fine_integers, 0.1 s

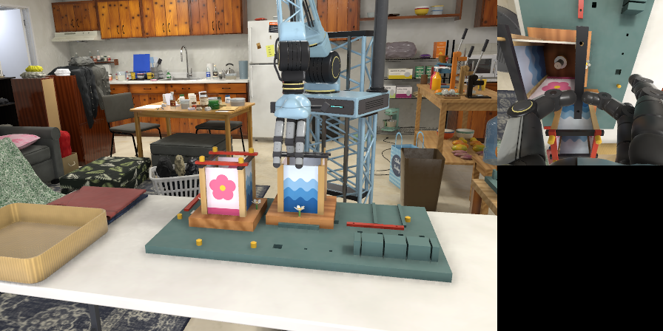R 680 296 237, 3 2 -100, 89 46 4, 8, tips 0 -19 158, 30 94 177, 0 13 161, -30 97 176. Base. Camera 1642 988 542, -71 -64 -27, -66 75 -3
67992,29609,23697,16190,26693,513,826,0,-1858,15819,3034,9442,17651,0,1298,16052,-3034,9691,17581,0,0,0

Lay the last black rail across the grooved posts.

67894,29720,23177,16197,26694,523,0,0,-1216,15491,3034,9432,17659,0,264,15503,-3034,9676,17590,7,1,0
